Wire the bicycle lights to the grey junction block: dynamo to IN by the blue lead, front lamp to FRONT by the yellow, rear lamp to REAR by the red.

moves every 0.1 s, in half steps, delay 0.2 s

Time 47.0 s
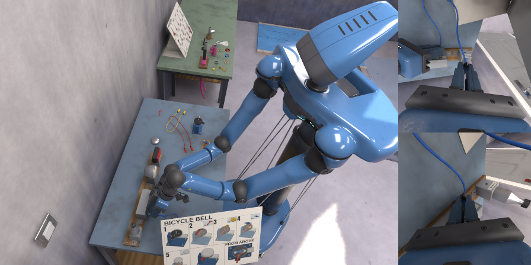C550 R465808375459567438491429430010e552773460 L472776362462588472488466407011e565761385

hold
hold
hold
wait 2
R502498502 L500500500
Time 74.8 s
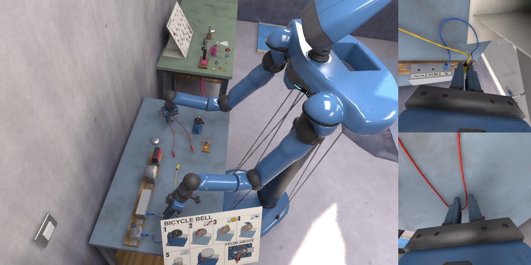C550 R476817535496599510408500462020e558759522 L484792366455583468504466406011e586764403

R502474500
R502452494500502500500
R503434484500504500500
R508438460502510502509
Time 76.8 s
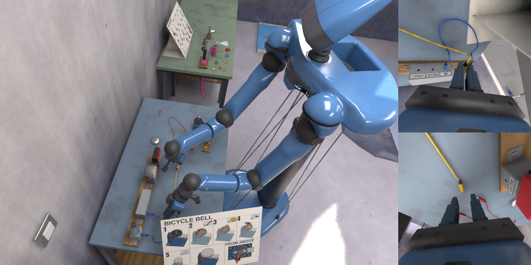C550 R493804449511594532406499534029e551744479 L484792366455583468504466406011e586764403

hold
hold
hold
hold
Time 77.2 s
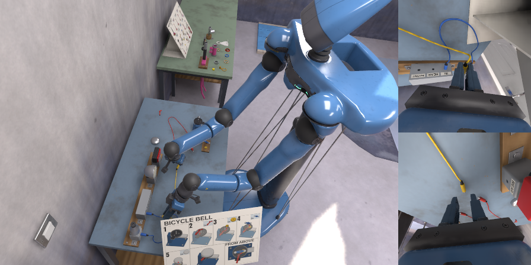C550 R494804448512594532406500534029e550742477 L484792366455583468504466406011e586764403

hold
hold
R500514500
R502532498500498500500
R502544496
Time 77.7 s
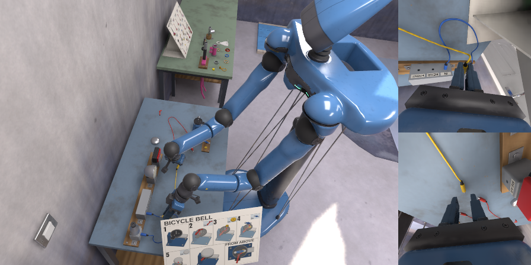C550 R494804448511594532406500534029e550742477 L484792366455583468504466406011e586764403

R500548496500496500500
R500540498
R500526500
R500512500
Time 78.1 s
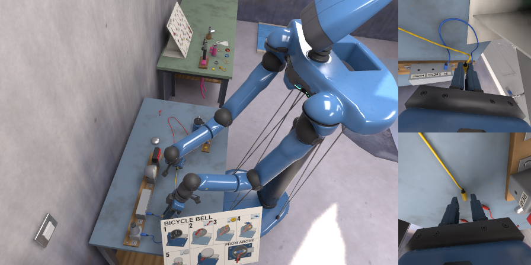C550 R494813448511594533406500533029e549739476 L484792366455583468504466406011e586764403

hold
hold
R500502500500500500471
hold
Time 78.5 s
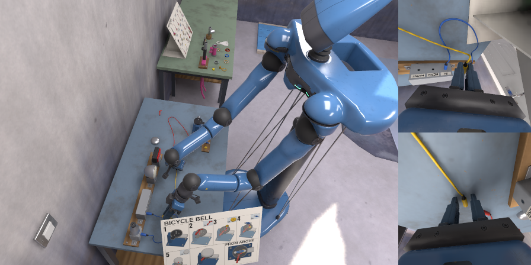C550 R494817448511594533405500532029e548738475 L484792366455583468504466406011e586764403

hold
hold
hold
hold
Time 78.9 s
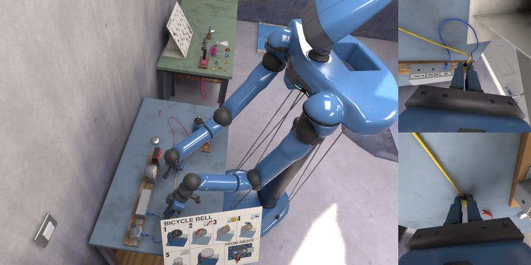C550 R494817448511594533405500532011e548737475 L484792366455583468504466406011e586764403

hold
hold
R500484502 L498500502
R498464502500498500500 L498500504
R496448500500490504500 L496502508502500500500
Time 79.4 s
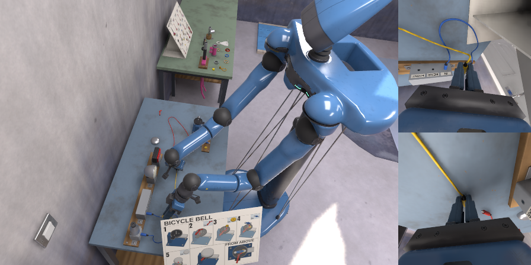C550 R494817448511594533405500532010e548737475 L484792366455583468504466406011e586764403

R494442498503478510500 L497502514504502500500
R490462499505460516500 L495502518506504498500
R484484497503444522500 L493504522508506498500
R481496491501434526500 L490508529508506496500
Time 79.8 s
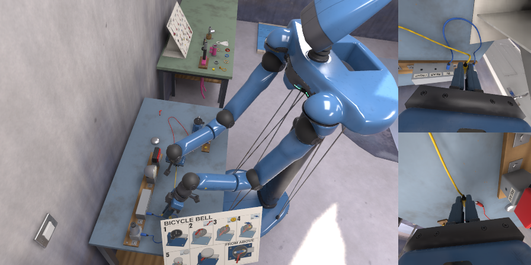C550 R492805447498594534401493515010e555746478 L483793369455584471502468405011e585764403

R479498489497430528500 L488510533508506496500
R479500487493428526500 L488508537510506495500
R481500485489430527500 L488508539512508495500
R483500483485430525500 L488510537512508493500
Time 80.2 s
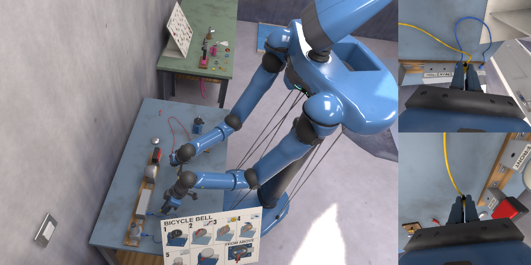C550 R488805445468591525408475471010e565755483 L481795375456587477497474404011e583763404

R485500481481428523500 L488508533510508495500
R487498479479428519500 L490506529508506496500
R489498479477430517500 L491506524508506496500
R493498480477432513500 L493506520506504498500
